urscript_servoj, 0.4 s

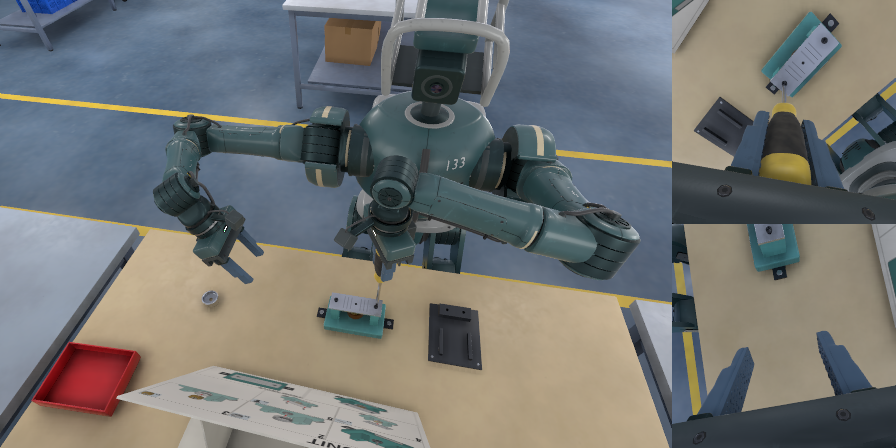R joints 132 93 -117 119 -58 90 120, 325 -321 148, 0 51 -86, 100 1 0, 60. L joints 108 6 -78 98 -69 100 -145, 328 -54 210, 0 0 -100, -88 -48 0, 29. Torso joints 332. Base. Camera 758 -59 790, -66 -13 -74, -18 98 -1
servoj([2.3116, 1.6267, -2.0435, 2.0713, -1.0044, 1.5641, 2.0901]) # right
rq_move(116) # right
servoj([1.8931, 0.0985, -1.3692, 1.7179, -1.2104, 1.7441, -2.5290]) # left
rq_move(188) # left
set_torso([0.332])
set_base([0.000, 0.000, 0.0000])

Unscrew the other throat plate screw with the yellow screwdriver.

servoj([2.3110, 1.6259, -2.0443, 2.0703, -1.0043, 1.5637, 2.0893]) # right
servoj([1.9173, 0.0993, -1.4109, 1.7161, -1.1876, 1.7054, -2.1594]) # left
rq_move(255) # left
